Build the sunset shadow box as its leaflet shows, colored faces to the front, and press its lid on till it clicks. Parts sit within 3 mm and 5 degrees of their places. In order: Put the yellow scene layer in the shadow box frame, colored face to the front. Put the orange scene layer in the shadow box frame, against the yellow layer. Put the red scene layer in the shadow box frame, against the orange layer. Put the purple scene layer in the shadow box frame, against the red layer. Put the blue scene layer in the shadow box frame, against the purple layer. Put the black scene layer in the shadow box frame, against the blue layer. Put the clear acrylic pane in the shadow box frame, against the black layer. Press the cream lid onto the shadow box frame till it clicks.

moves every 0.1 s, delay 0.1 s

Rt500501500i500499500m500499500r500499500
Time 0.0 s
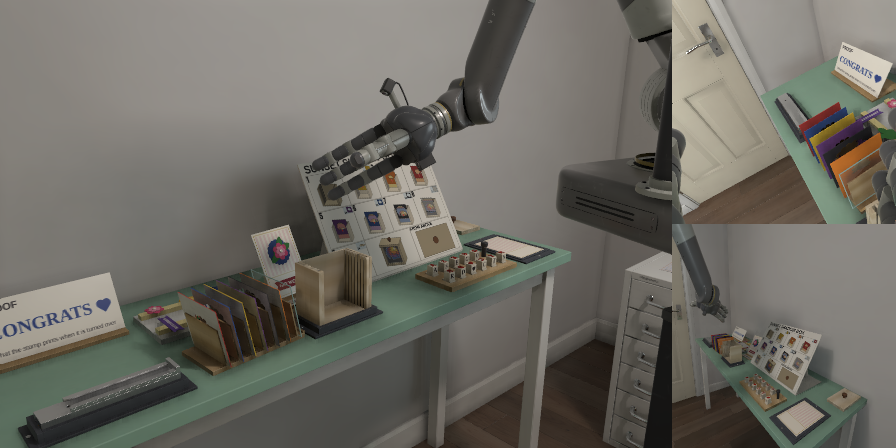C517 R501552512415535460473536589152t500408676i530590678m500590678r470590678e595438518

R495502499500500499500t500509500i500491500m500491500r500491500
R487505497501499498500t500512500i500488500m500488500r500488500
R476509494504496493500t500507500i500499500m500499500r500499500
R465512491507493487500t500505502i500499501m500499501r500499501
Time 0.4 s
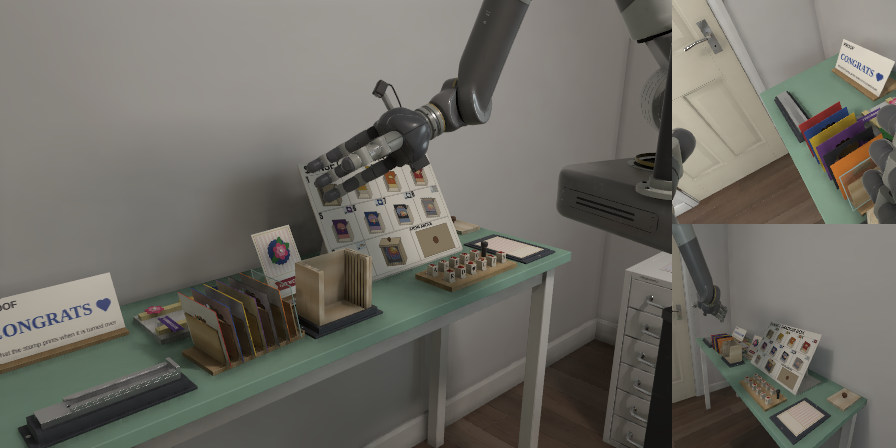C517 R497554511417538459473536589139t500417677i530580679m500580679r470580679e593439517

R460513490509490484500t500499499i500497499m500497499r500497499
R459514491510488484500t500501499i500497499m500497499r500497499
R459514492511487486500t500502498i500498499m500498499r500498499e471517488
R458515492513484488500t500505501i500498501m500498501r500498501e463524485
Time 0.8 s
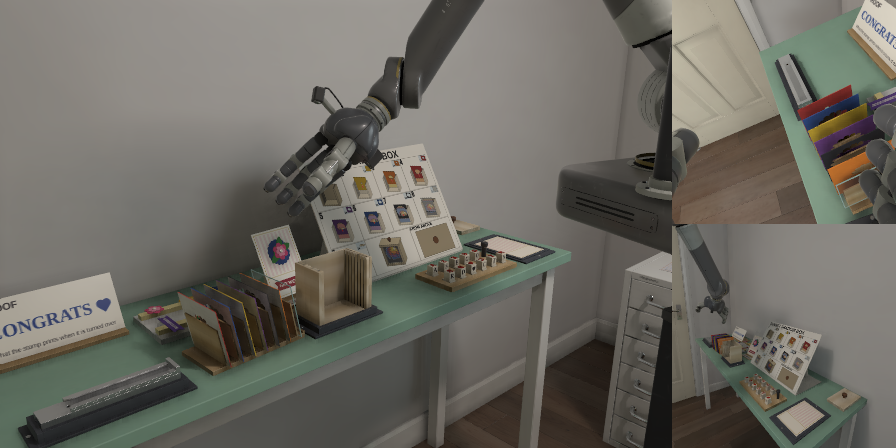C517 R479560506436561453465531588137t500419676i530579678m500579678r470579678e585443515

R456517490514481490500t500501500i500498500m500498500r500498500e459530487
R456519490515480495500t500505502i500496501m500496501r500496501e459534489
R457521491516479501500t500512502i500493501m500493501r500493501e463536489
R459523490517479505500t500502500i500499500m500499500r500499500
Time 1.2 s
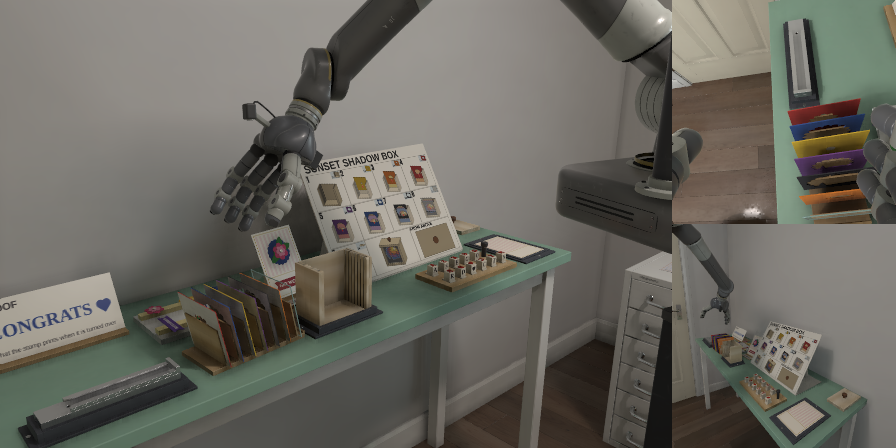C517 R460569502458578453442518580130t500423677i530576679m500576679r470576679e567456510

R462526490517481508500t500496498i500503499m500503499r500503499
R468528493515484509500
R477527495512488508500
R488523498508493506500
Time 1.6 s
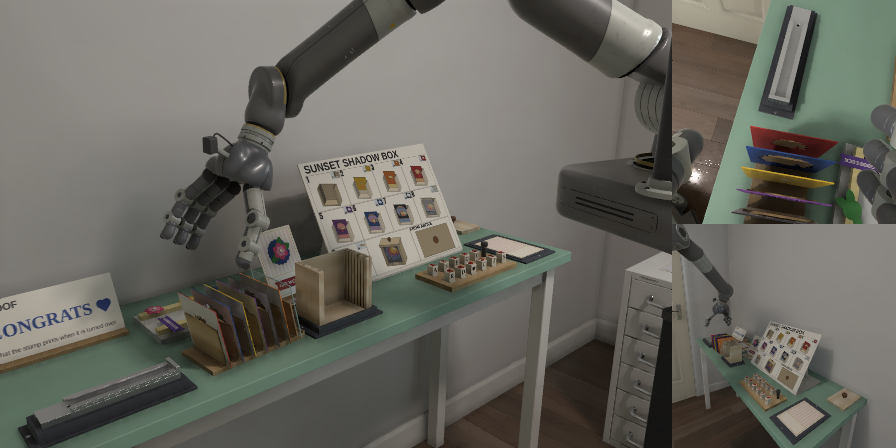C517 R444581499463584461422494562132t500422676i530577678m500577678r470577678e554472506

R496516500504496503500t500499500
R500508502502499502500
hold
hold
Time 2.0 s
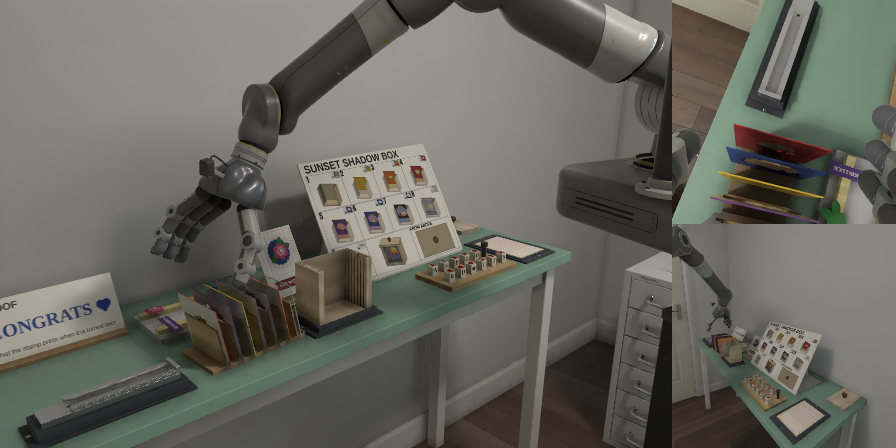C517 R442588499461585464419487557133t500420676i530577678m500577678r470577678e551477505

hold
R503505504
R506510508500501500500t500505500i500496500m500496500r500496500
R508516510500502500500i500495500m500495500r500495500
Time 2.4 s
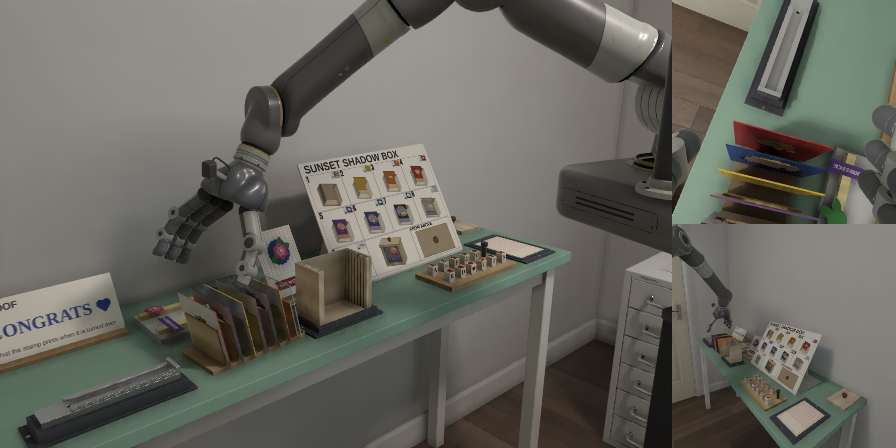C517 R443589500461585465419487557133t500420676i530577678m500577678r470577678e551477505

R507519509500502500500t500505500i500495500m500495500r500495500
R506521507t500499500i500499500m500499500r500499500
R504520505500501500500t500504501i500497500m500497500r500497500
R503517503t500501500i500499500m500499500r500499500
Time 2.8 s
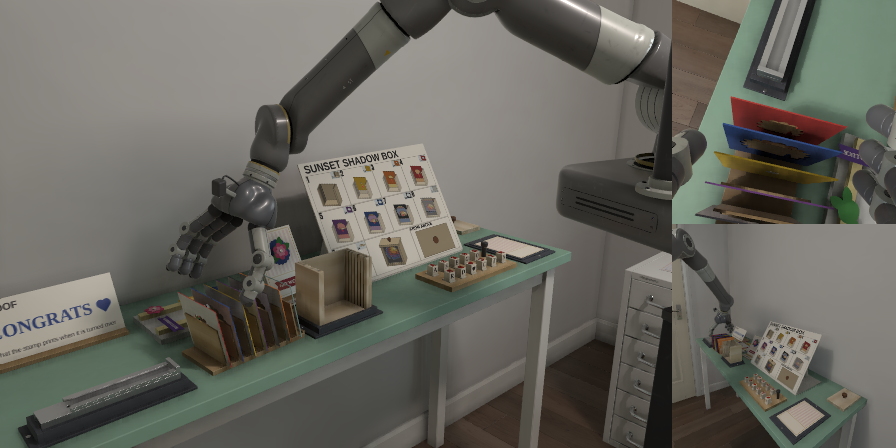C517 R446599503460585465420487559125t500424676i530572678m500572678r470572678e550480509

R503512502t500504501i500497501m500497501r500497501
R502506501t500510501i500494501m500494501r500494501
Rt500500499i500501500m500501500r500501500e499502496
Ri500502499m500502499r500502499
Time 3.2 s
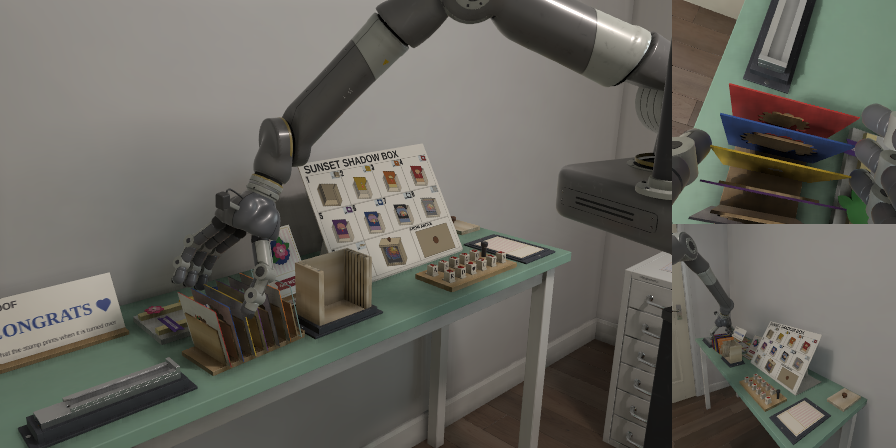C517 R447602504460585465421487559114t500430677i530568679m500568679r470568679e549481510

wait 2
Rt500499500
hold
R500500500
R500500501500500499500
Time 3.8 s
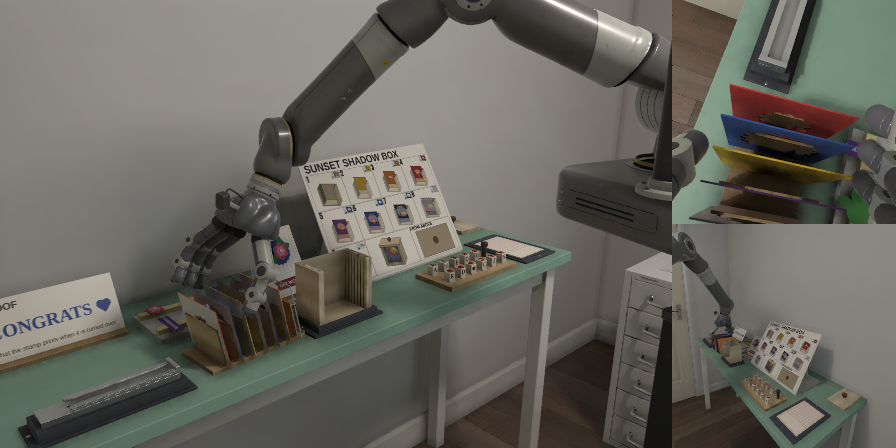C517 R447602504460585466421487559121t500426676i530571678m500571678r470571678e549481509

R499500501t500502500i500498500m500498500r500498500
Rt500510500i500490500m500490500r500490500
R499500500501500500500t500512500i500487500m500487500r500487500
R500499500t500510500i500487500m500487500r500487500
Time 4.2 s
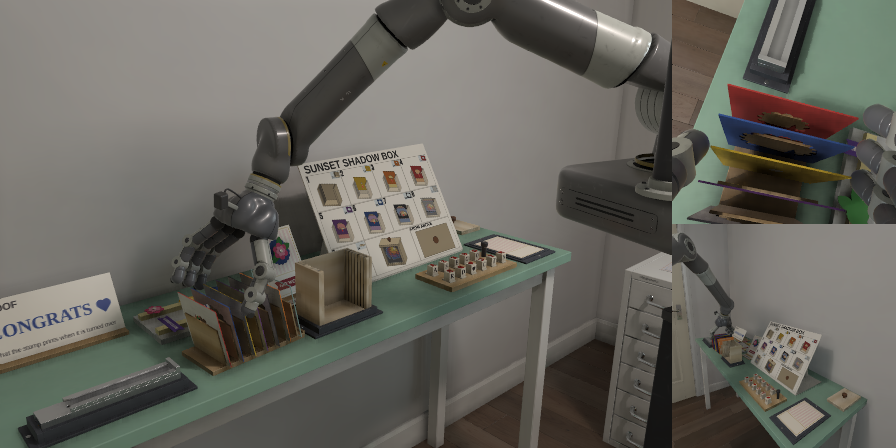C517 R446602504461585466420487559116t500429676i530568678m500568678r470568678e549482509

Rt500497500i500501500m500501500r500498500
Rt500500501i500503501m500503501r500497501
hold
Rt500507501i500497500m500497500r500494501
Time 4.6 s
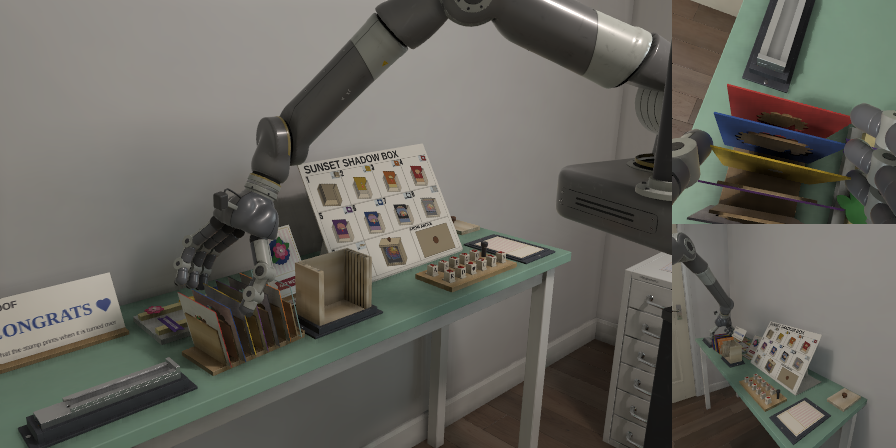C517 R446602504461586466420487559109t500430676i530561678m500562678r470565678e549482508

hold
R499494499
R498484498
R496471496
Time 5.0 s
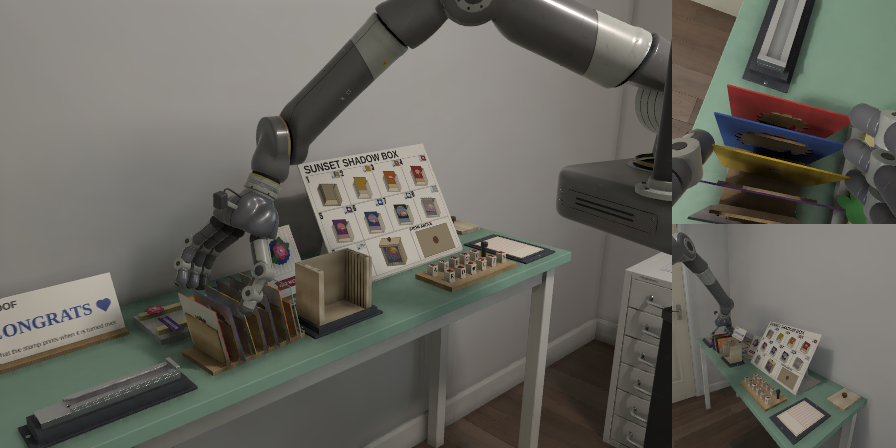C517 R446601504461586466420487559104t500431676i530559678m500559678r470565678e549481508

R494459495r500493500
R494451494500501500500
R495449494501502501500
R502456501504508504500
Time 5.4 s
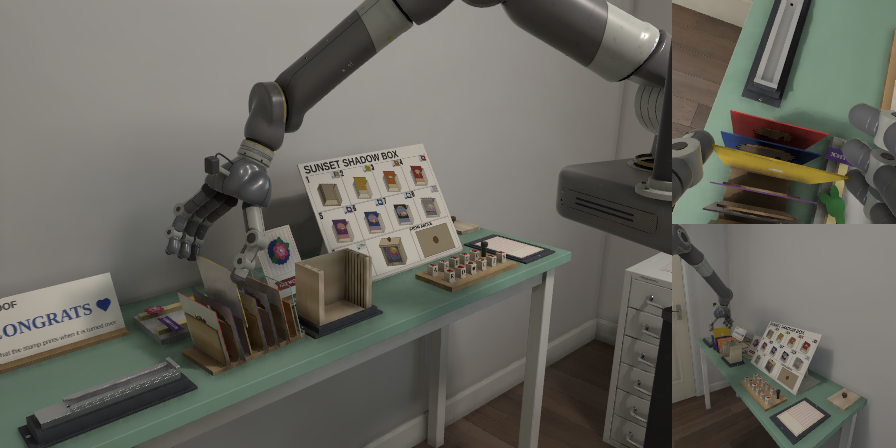C517 R443582501460585467421486560104t500431676i530559678m500559678r470565678e555471503

R513468512508516509500
R520478518508521512500e535460481
R523485521506523512500
R519492519503520509500
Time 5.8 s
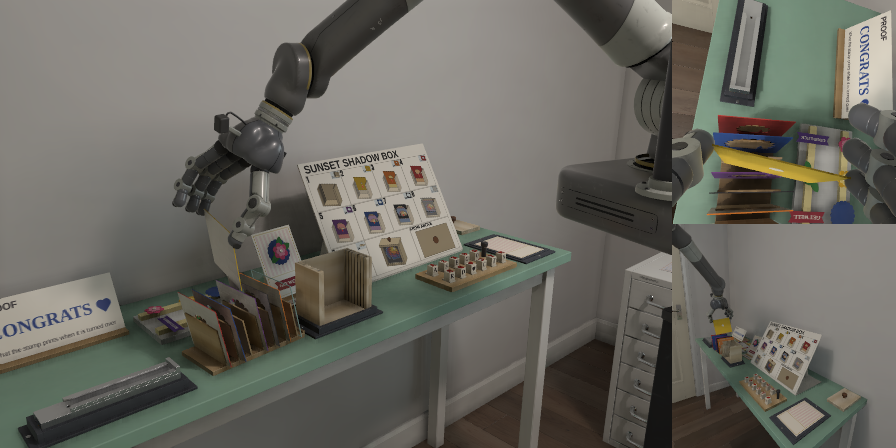C517 R447569506444582484438472573104t500431676i530559678m500559678r470565678e566458498

R513496514501513505500
R509498510500509503500
R508498507499508503500
R509500508499508502500
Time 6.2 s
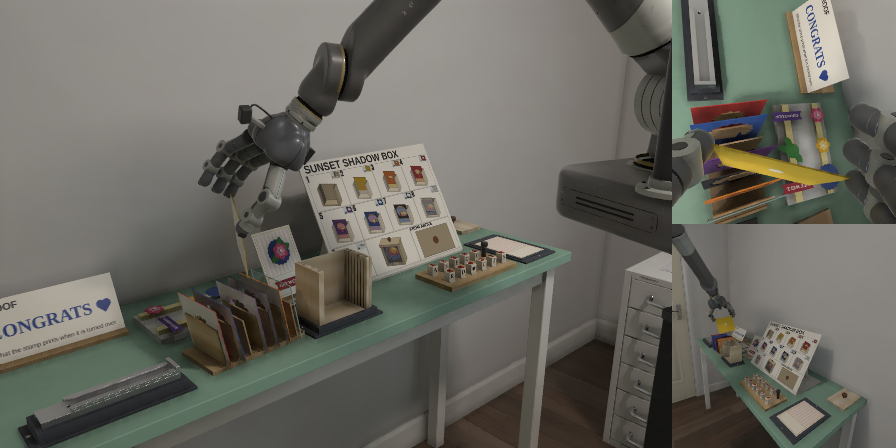C517 R453566513435576499459465584104t500431676i530559678m500559678r470565678e574450500

R510501509499508502500e507495532
R509497507498509504500e510495544
R512492514496514506500
R516492516494517506500
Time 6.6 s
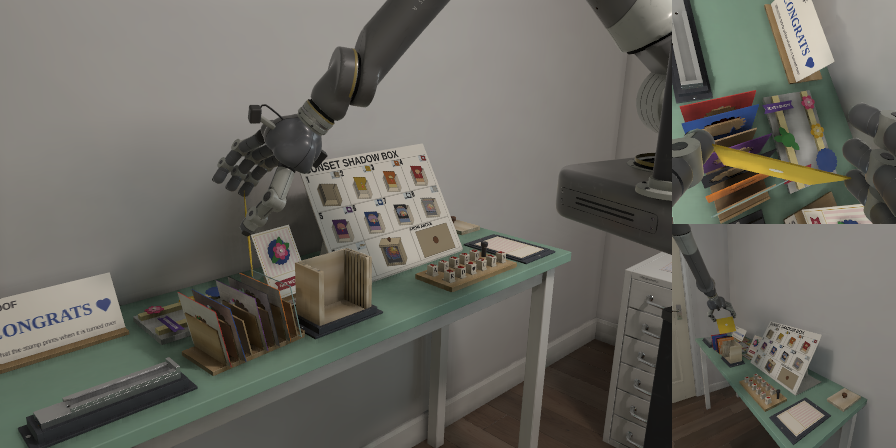C517 R457565516432573507472466590104t500431676i530559678m500559678r470565678e577448513

R519493516493519507500
R521494519493522507500
R523494522493524506500
R523495521493525504500
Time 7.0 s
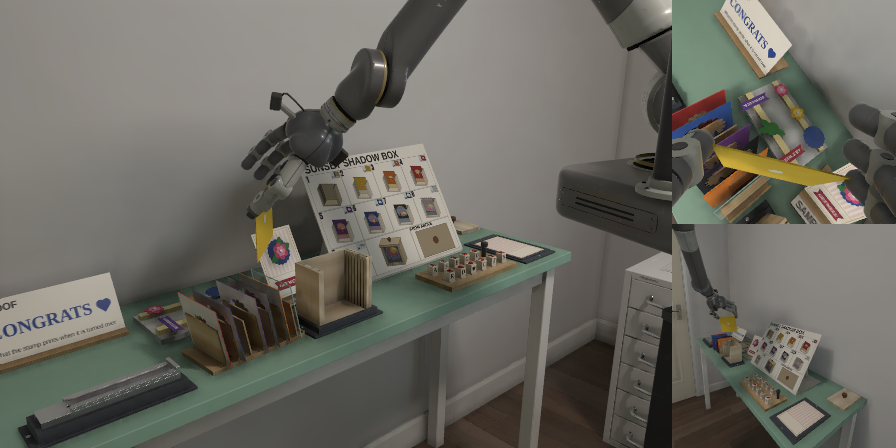C517 R465562525428567521504474596104t500431676i530559678m500559678r470565678e583445521

R522495520494526502500
R522496520495527499500
R523497521496527496500e500498492
R525500522497527495500e497501497
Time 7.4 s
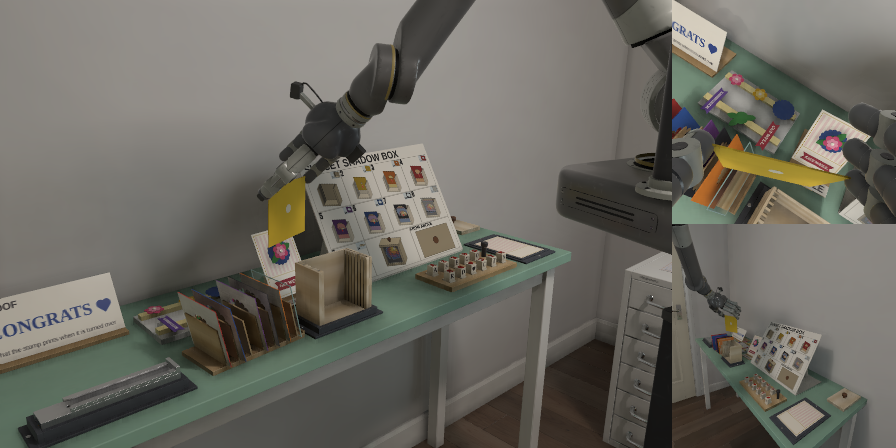C517 R475559534438567541542484589104t500431676i530559678m500559678r470565678e586442517

R527506523498520495500e498501499
R527513522499511496500
R521517518
R511519509
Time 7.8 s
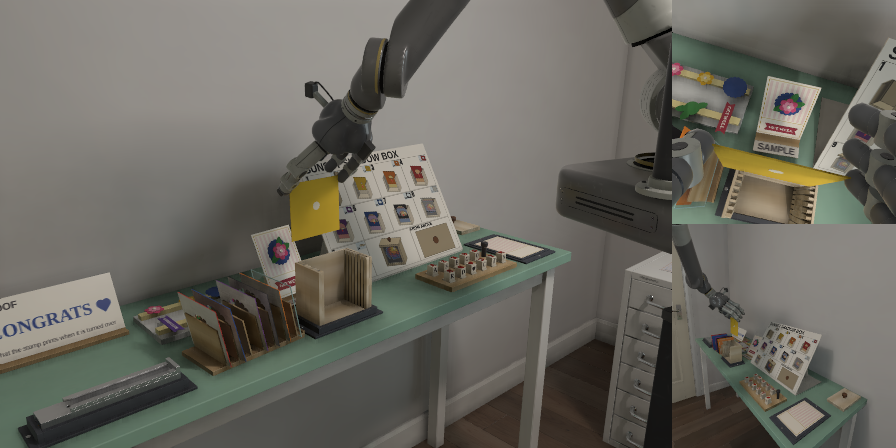C517 R487562545456572554565484574104t500431676i530559678m500559678r470565678e587442516

R504514503
R501506500
hold
R501499500500501500500
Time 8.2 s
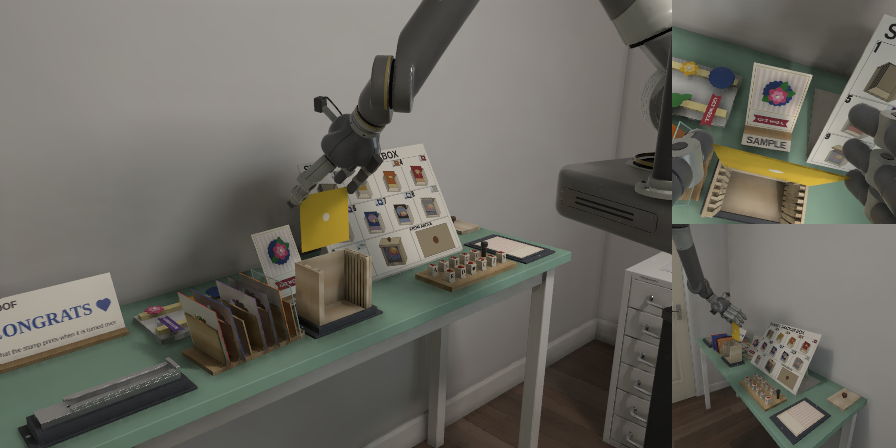C517 R490567547457572554566484574104t500431676i530559678m500559678r470565678e585443517

hold
hold
R500504499501499501500
R501510497501498502500
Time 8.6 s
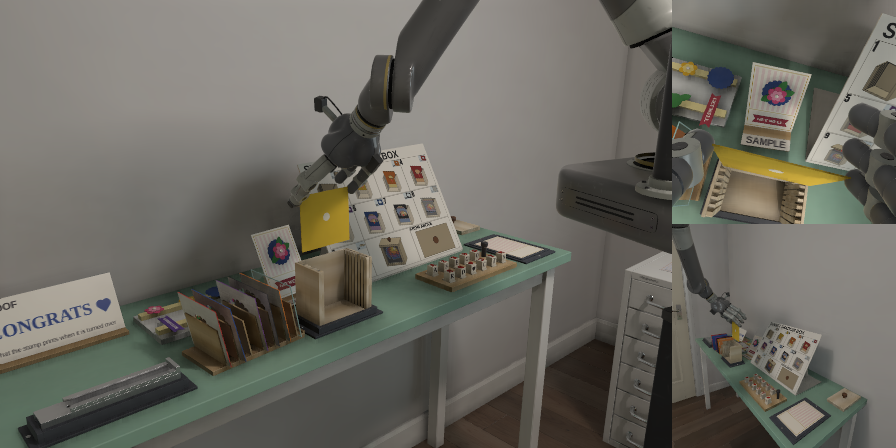C517 R490567547457572555566484573104t500431676i530559678m500559678r470565678e585443517

R501512497501499502500
R500509499
R500504500
hold
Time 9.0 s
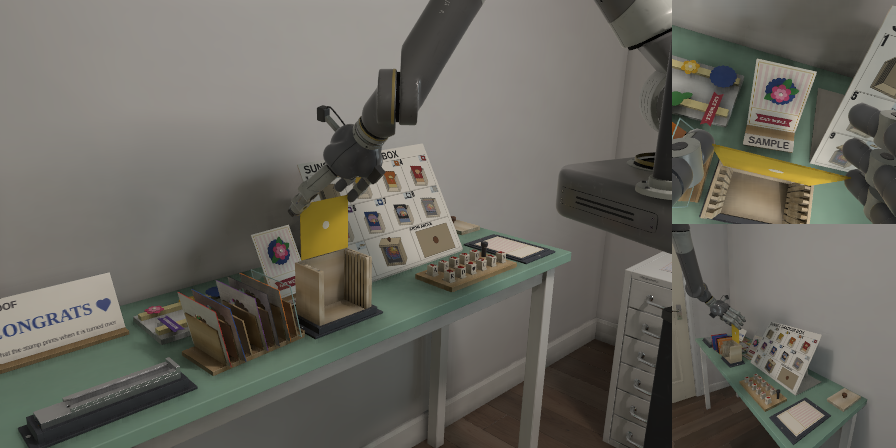C517 R490572546455570555565484574104t500431676i530559678m500559678r470565678e581445517

R501500500
hold
hold
hold
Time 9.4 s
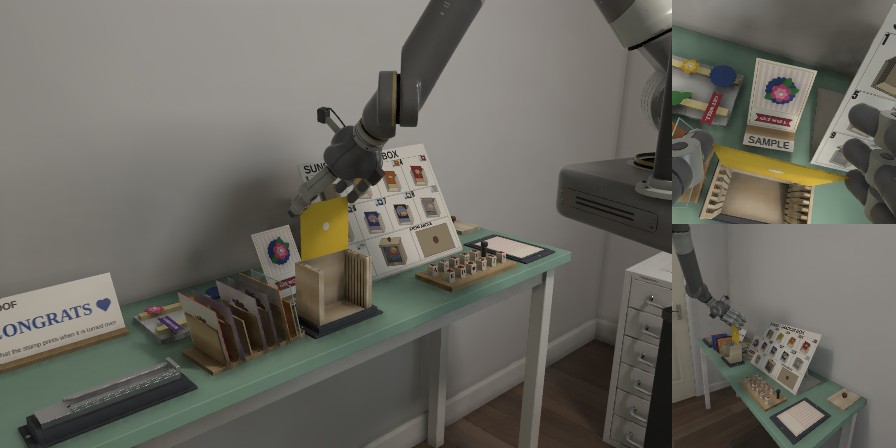C517 R491572546455570555565484574104t500431676i530559678m500559678r470565678e581445517

R500500501
R499501501
hold
R500502500
R501504500
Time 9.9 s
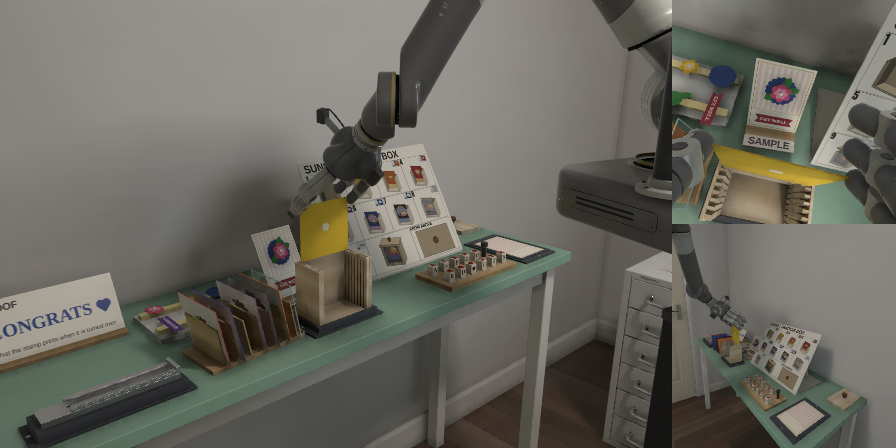C517 R490572547455570555566484574104t500431676i530559678m500559678r470565678e581445517

R501508500
R500512500
R500517500
R500522500
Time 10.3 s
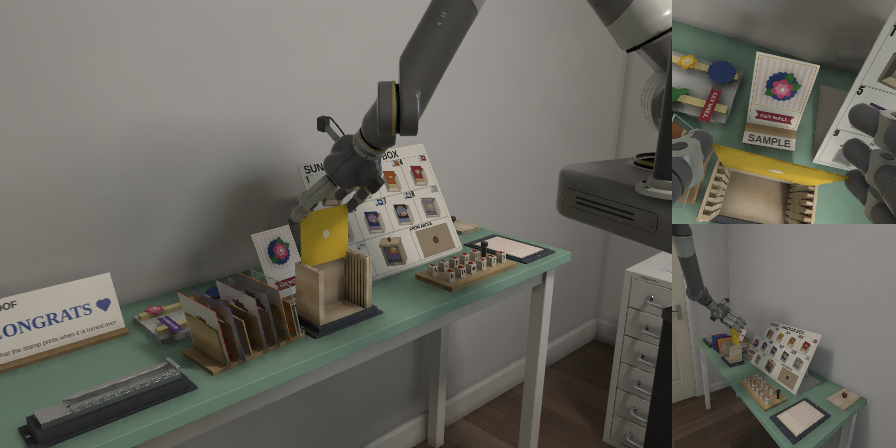C517 R490577547455570555565484574104t500431676i530559678m500559678r470565678e579447517

R500524500
R501524500
R501524500
R501524500t500504500
